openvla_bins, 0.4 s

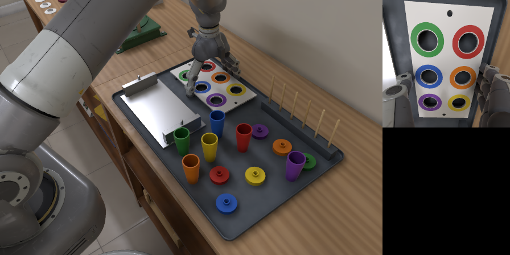R 66 -156 1049, 8 68 73, 82 -46 33, 146, tips 0 -86 177, 30 83 179, 0 83 179, -30 83 179. Camera 690, -6 -68 -73

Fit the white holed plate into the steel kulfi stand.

128 120 120 128 128 128 219 128 128 128 128 128 128 128 128 128 128 128 128
